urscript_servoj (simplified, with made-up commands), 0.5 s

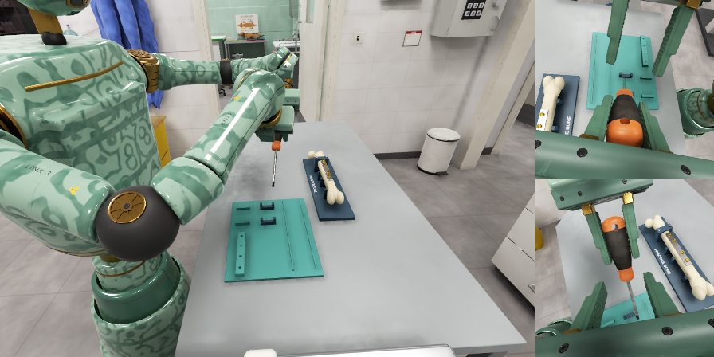R joints 82 12 -66 92 -116 79 -39, 477 119 1070, 1 71 -71, 100 -1 1, 50. L joints 78 57 -63 104 138 -88 -21, 478 180 1052, 0 -66 -75, -100 -1 1, 33. Torso joints 321. Base. Camera 572 -495 1345, -15 82 -54, 99 16 -3
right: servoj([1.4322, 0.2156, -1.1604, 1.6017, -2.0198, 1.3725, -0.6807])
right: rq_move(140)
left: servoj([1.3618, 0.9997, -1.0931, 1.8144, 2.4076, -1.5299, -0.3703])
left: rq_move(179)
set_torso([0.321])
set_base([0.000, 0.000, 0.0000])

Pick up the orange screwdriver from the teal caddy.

left: servoj([1.6098, 0.9987, -1.2550, 1.8805, 2.1408, -1.5706, 0.4794])
left: rq_move(255)
set_base([0.000, 0.000, 0.0003])
